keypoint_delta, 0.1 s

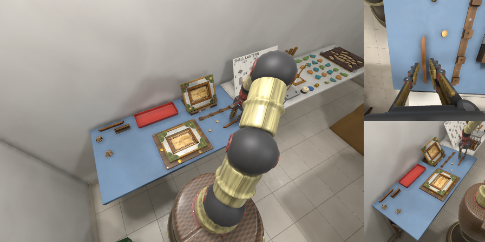R 358 845 625, 0 100 -1, -53 0 85, 30. Base. Camera 900, 0 81 58, 100 0 0

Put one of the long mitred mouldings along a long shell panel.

R500502500 B500500500
